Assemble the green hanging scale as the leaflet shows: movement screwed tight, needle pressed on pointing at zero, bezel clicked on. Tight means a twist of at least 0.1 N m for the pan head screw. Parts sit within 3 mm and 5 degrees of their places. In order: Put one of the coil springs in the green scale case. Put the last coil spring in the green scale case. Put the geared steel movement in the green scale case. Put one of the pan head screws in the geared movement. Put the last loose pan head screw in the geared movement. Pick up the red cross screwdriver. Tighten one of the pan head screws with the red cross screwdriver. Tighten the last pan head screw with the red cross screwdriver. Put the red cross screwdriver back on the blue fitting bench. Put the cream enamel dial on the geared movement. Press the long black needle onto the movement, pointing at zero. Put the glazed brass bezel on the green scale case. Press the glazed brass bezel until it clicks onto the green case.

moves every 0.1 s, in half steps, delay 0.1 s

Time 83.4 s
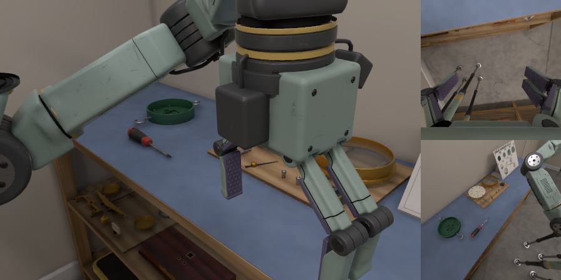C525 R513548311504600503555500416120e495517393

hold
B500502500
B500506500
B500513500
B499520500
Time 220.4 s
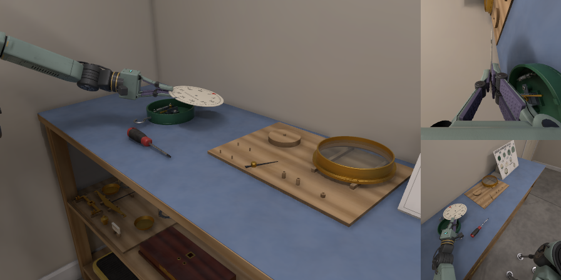C525 R462581524598519499481598500002e339527477

R402500570
R421500555
R446502537500498500500
R472502520
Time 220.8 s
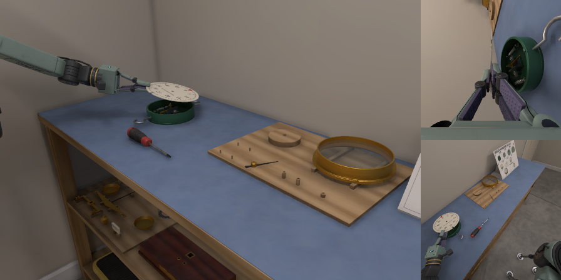C525 R443581537598521499479598500002e336524474

hold
hold
hold
hold
R500522500501500490500
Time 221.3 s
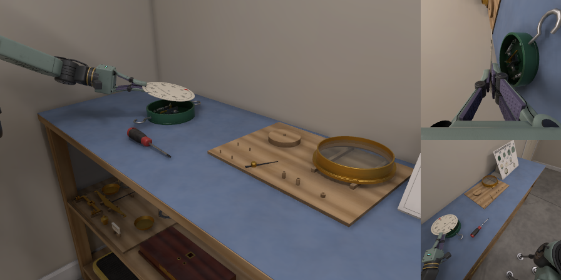C525 R441581539598521500479598500002e335524474

R497544499501500480500
R497556499499500477500
R498548501500500481500
R499538498500500488500
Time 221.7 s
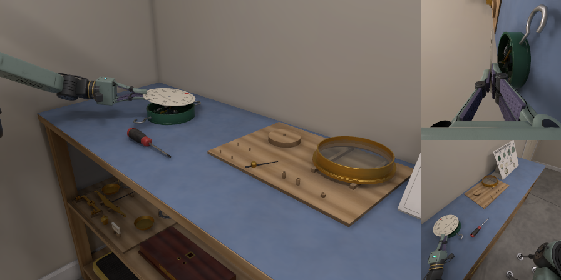C525 R440589539600509500491600500002e333536476

R499528498
R500518500501500497500
R500512500
R500508500
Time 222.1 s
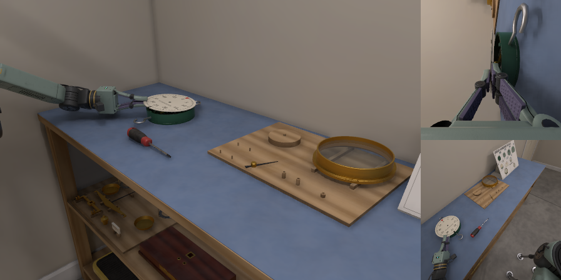C525 R440595539600505500495600500002e332544477

R500502500500500500514
R500500500
R498500501500500500506
R494500502
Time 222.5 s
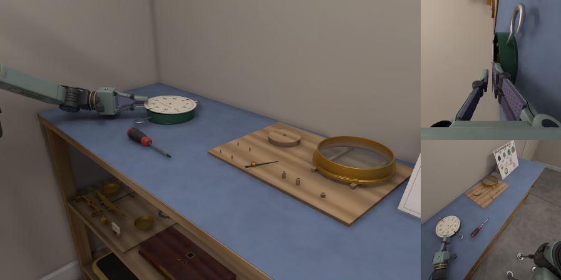C525 R440595539600505500495600500012e332545477

R488504500
R486502500
R487498499
R496498500
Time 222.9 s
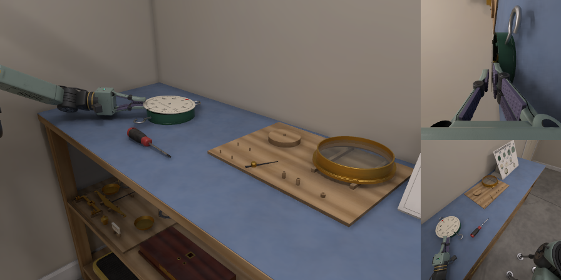C525 R438595539600506500494600500007e332545477

R503500501
R504506500
R503510501
R500514500500500507500
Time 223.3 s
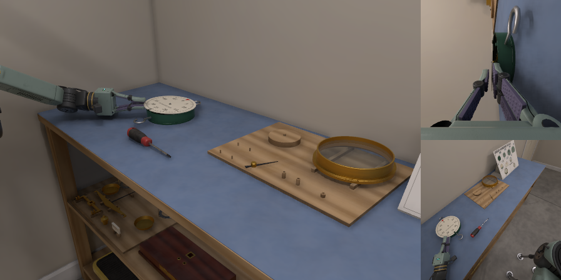C525 R438596539600506500494600500007e332545477

R502514499500500512500
R502510499500500512500
R500508500500500507500
hold
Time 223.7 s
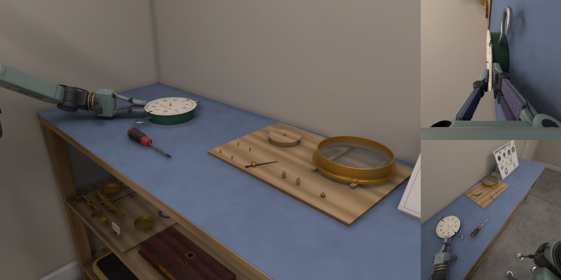C525 R439599539599512500488599500007e333543477

hold
hold
R486494500499500503500
R472484501499500503514
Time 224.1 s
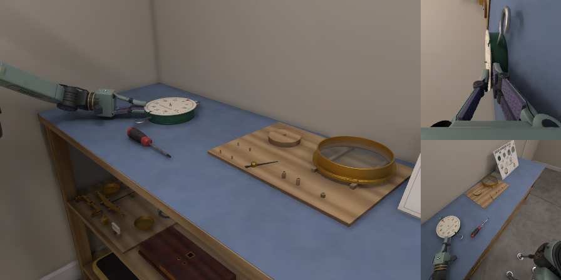C525 R438599539599513500487599500007e333542477

R467458500500500507500
R480438494501500509500
R506434472501498509500
R539452446500498507500
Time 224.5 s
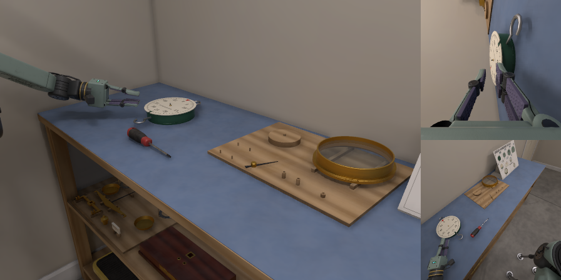C525 R433590538598518500482598500021e331533474

R566470425499496506500
R581480412499494503500
R586484404500494500500
R585486403500494500500
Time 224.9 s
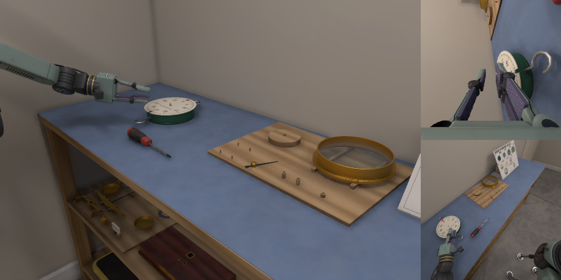C525 R447583522598521504479598499021e329524469

R584488406498494504500
R589488402494494506500
R585492407490492511500
R585496407486490519500
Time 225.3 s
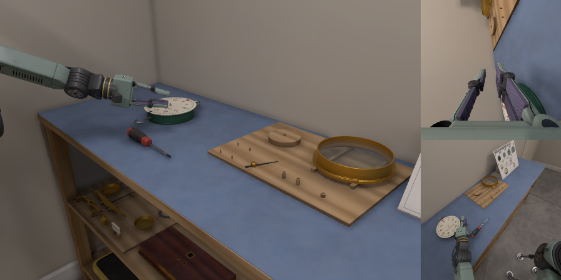C525 R465581502597524508476597496021e327530469

R584502408480486525500e541572550
R583506407476484532500e576550563
R579510412472478537500e612506568
R580514410468474542500e652462567
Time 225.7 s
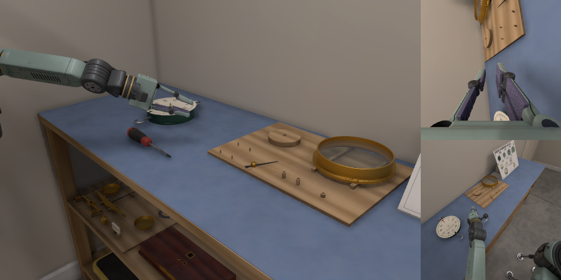C525 R482581483589544512459589479021e335543479

R582518409467468545500
R580518413468464547500
R579518412469462548500
R577516413474460548500
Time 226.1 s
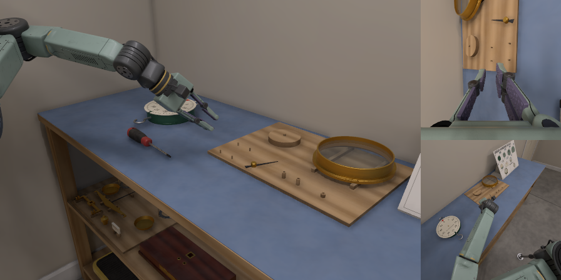C525 R499585465567572516443564449021e370533490

R579514409477458546500e710474468
R576514411481458545500e700502453
R565514420485462540500
R555510434490468533500
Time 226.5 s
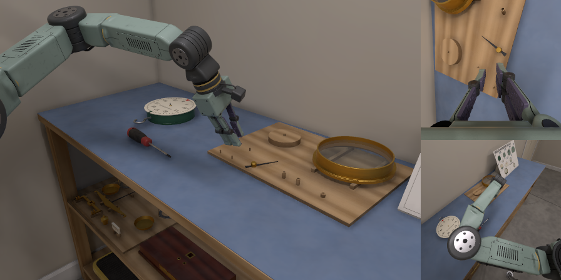C525 R515588447534592518446535423021e412527485

R535504458494480520500
R516502480497490509500
R504502495
hold
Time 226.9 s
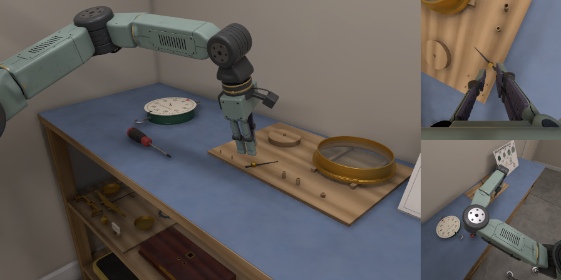C525 R521589439519597518453525416021e431527475

hold
R505506504496500505500
R510516508489498512500
R515530512481498522500
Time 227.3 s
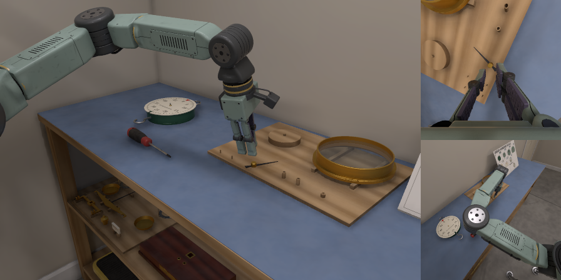C525 R521590440517597516452522415021e432528475

R517538515476498525500
R516542514478498521500
R510538508487498513500
R504528502
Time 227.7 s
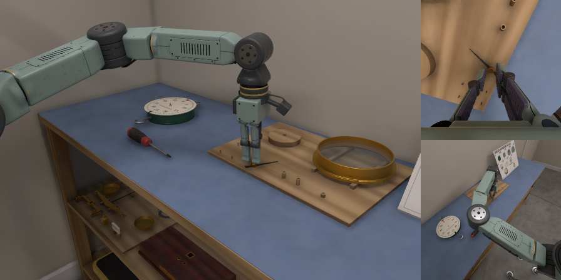C525 R524598443502600501452502412021e438536473

R500518500500500500479
R500512500
hold
R500500500
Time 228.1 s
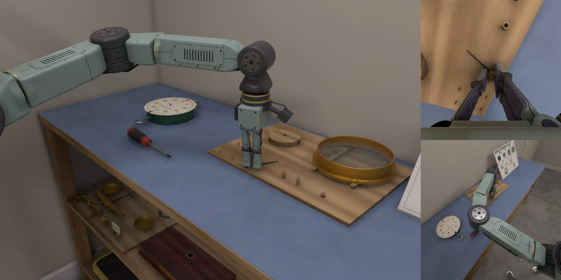C525 R525601443501600500452501412012e439539473

hold
hold
hold
hold
R500472500
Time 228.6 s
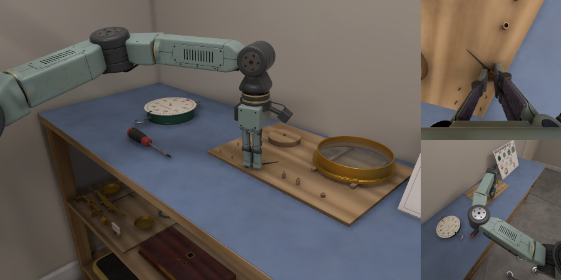C525 R525601443501600500452501412012e439539473

R498444504
R486428523506496494500
R471436547512494485500
R454458580517490475500
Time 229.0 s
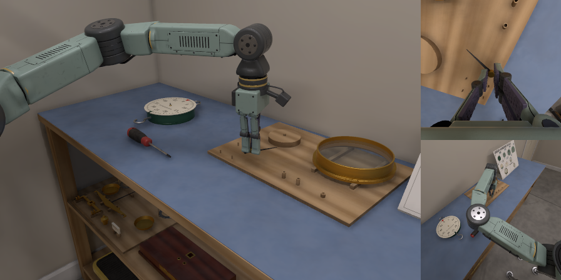C525 R523591445504600503453504412012e437534474

R440480603522486467500
R434494611522484464500
R431494615522484464500
R432494612518486469500
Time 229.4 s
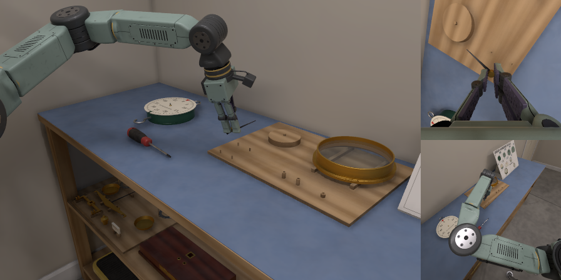C525 R511586466526595519466528410012e414527484

R432494612514486474500
R433494610505486482500
R430494614501486490500
R429496612493486500500
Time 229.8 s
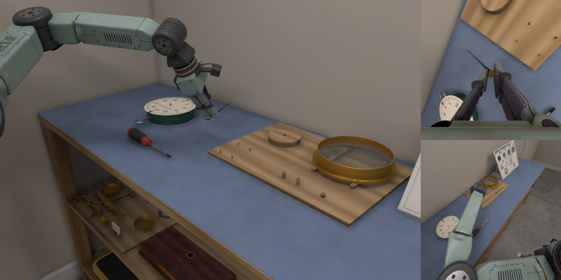C525 R497585489538588529480539410012e388528490

R430496609485486507500e437522502
R430496609479486516500e463520502
R430496609475486523500
R426496611472484530500
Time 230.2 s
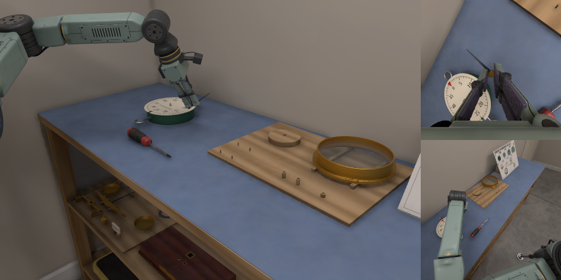C525 R482584512530593523487528405012e374532490

R427498609471484533500
R432500601474486533500
R440502591477488531500
R463510557487492520500
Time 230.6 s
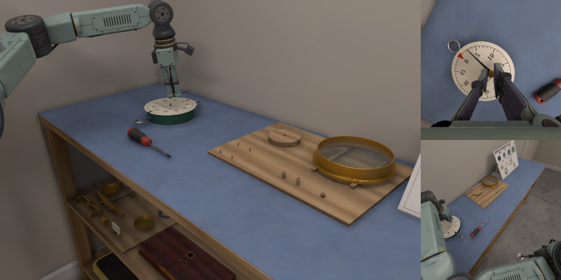C525 R467584534507600504494505400012e380532491

R483516525495496510500
R498514504
hold
hold
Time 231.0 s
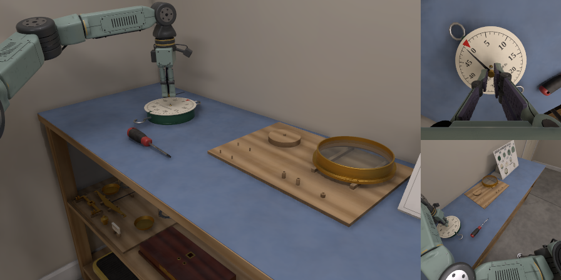C525 R464586539501600500496500400012e387534491

hold
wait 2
R501516502500498500500
R501530502500496500500
R501532502
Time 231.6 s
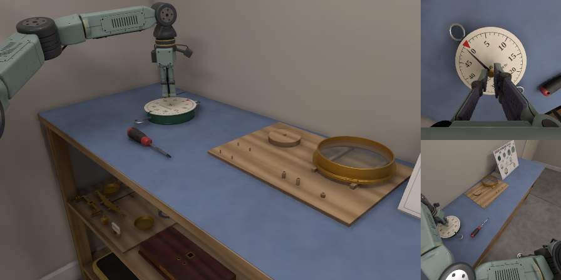C525 R464587539501600500497500400012e387534492

R499522503500498500500
R498518501
R500516500
R500514500
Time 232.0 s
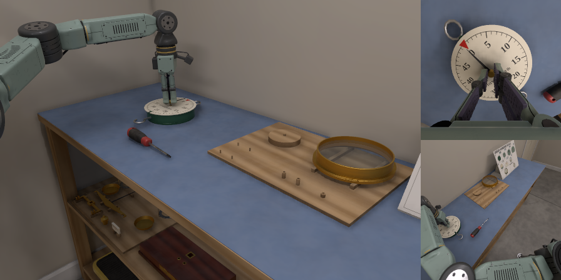C525 R464592539500600500498500400012e387537492

R500512500
hold
hold
R501502502
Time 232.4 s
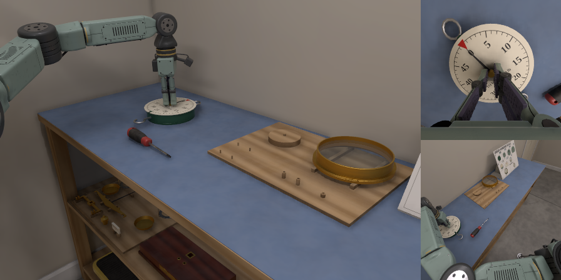C525 R464594539501600501498501400012e386537492

R501496502
hold
hold
hold
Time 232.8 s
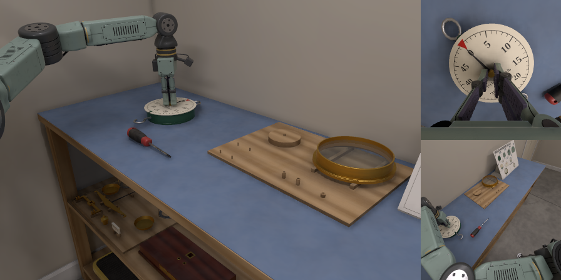C525 R464594539500600500498500400012e387537492

R501500502500500500515
R501500502500500500509
hold
hold
R501494497
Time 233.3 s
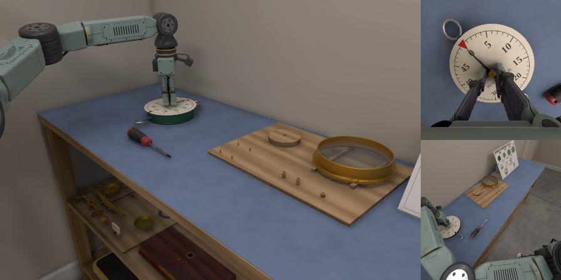C525 R464594540500600500498500400021e387537492

R501472497
R504448495502500499500
R527446471510508489500
R555462441521516477500
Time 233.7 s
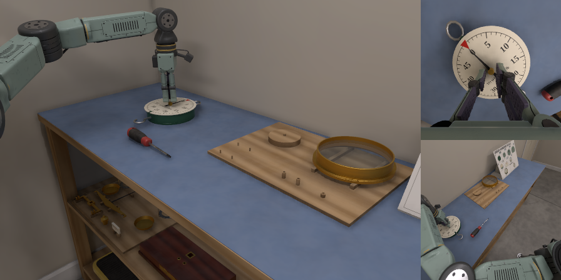C525 R464588539501600500498500400021e387535492

R576482418528524470500
R584490406533526467500
R590496400536526467500
R588496401535526470500e490498499
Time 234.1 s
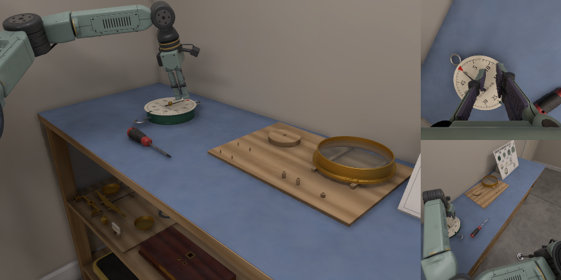C525 R478583524520596517486520403021e379531491

R590498400533528474500
R589498402529526479500
R588498401526524485500
R586498400522524490500
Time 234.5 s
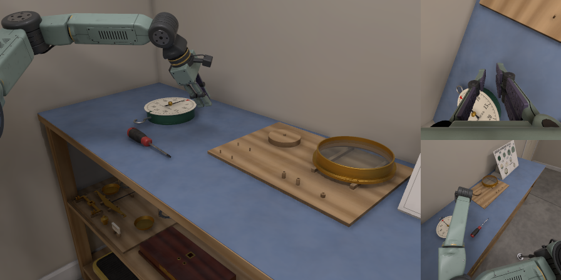C525 R496582504541585534475546415021e381530490

R587498402518524495500
R587498402514526500500
R586498400512526504500
R584498401510524505500
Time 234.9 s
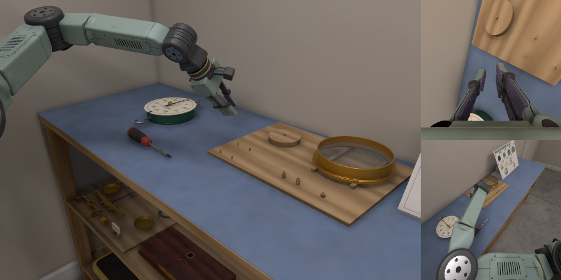C525 R514582484550578537463558428021e398527489

R586498397510526508500
R587498399510526508500
R584496401509524506500
R584498401509524506500
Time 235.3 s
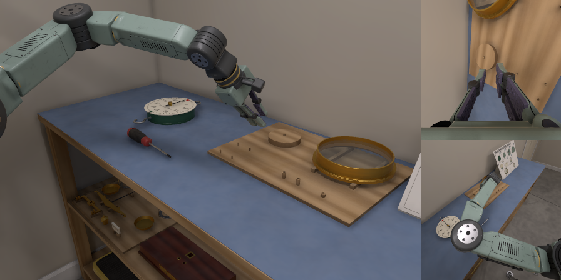C525 R532582463552578534448561440021e419526482

R584498401510526505500
R586498400510526505500
R582498402510526505500
R576498411508522505500
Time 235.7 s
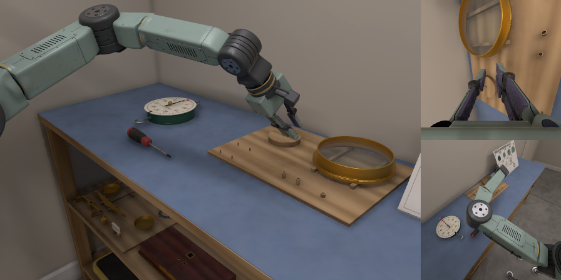C525 R549581443554579530436562454021e438526470

R554498437507516503500
R533500460503510501500
R514500484502506499500
hold
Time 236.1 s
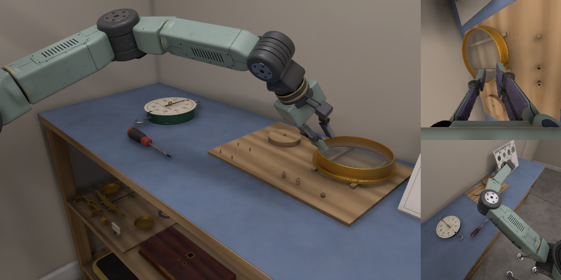C525 R561581428555579527429561465021e450528459

hold
hold
R501508502495500508500
R501518502491500515500
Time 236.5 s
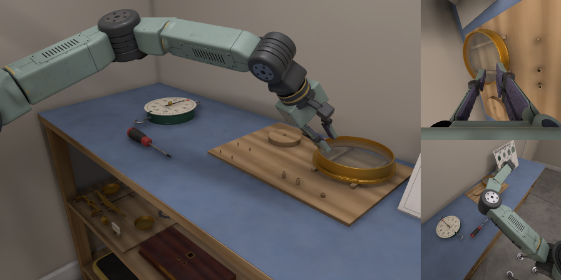C525 R561581428556579526429562467021e450528459

R503532501488500526500
R503542501486500533500
R506544501487500527500
R507538503493500514500
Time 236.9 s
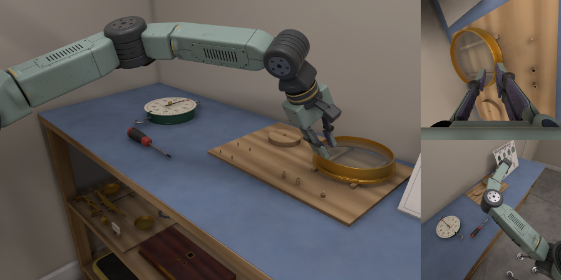C525 R562587428542589520420546462021e455533455

R508530505497500507500
R507522503499500503479
R504512502
R501504502
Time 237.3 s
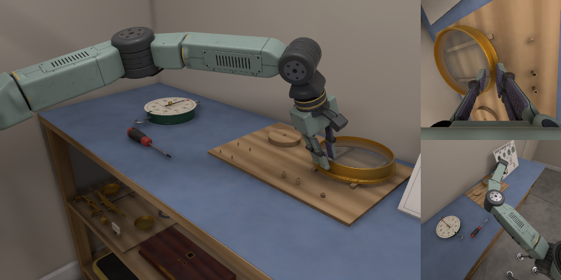C525 R563593429535592516417539461020e458537452

hold
hold
hold
hold
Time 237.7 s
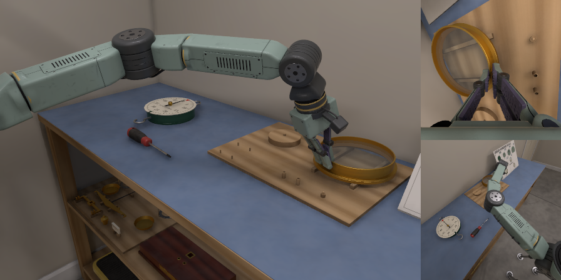C525 R564594429535592516417539460006e458537452

hold
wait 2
R501498497
hold
hold
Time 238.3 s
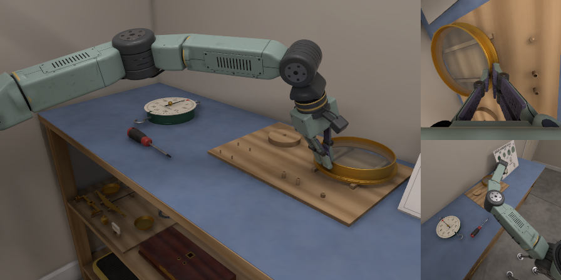C525 R564594429535592516417538460005e458537452

hold
R500478500
R498458501
R495434503501500497500
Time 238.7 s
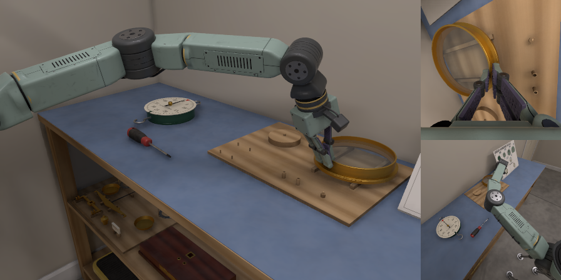C525 R564592429535592516416538461006e458537452

R486426511
R461442535501498497500
R432466558
R411488576
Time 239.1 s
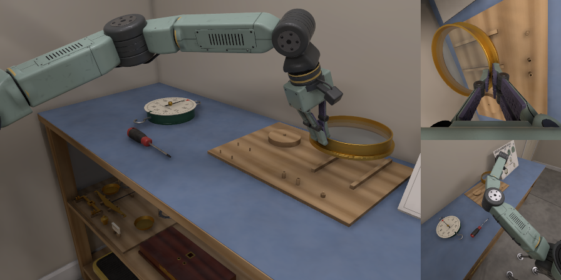C525 R558580433535592517417539460005e454530454

R404496583
R399500586500498500500
R397500585
R396500586
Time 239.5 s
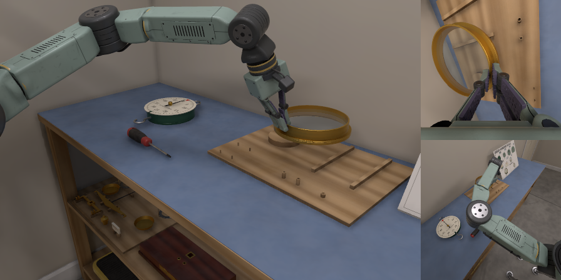C525 R539579450536592517418540460005e436527472

R397500585501498502500
R397500587
R396500586500498500500
R397500585e383514537
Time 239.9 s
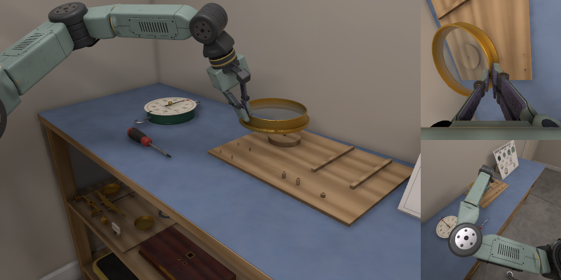C525 R518579467535592517418539459005e413525484

R397500585
R397500587500498500500
R397500587
R399500586
